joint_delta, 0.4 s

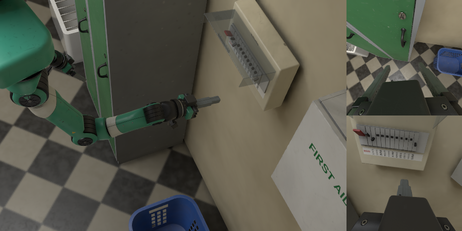R joints 27 18 92 25 -35 -25, 548 -416 1324, 95 -22 -22, -22 -98 2, 0. L joints 0 -6 78 0 -43 0, 329 200 984, 48 0 -88, 0 -100 0, 80. Torso joints 613. Base. Camera -219 -1011 2702, 37 39 -84, 79 -61 6

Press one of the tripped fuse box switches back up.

R505467623547543496500 B500500500
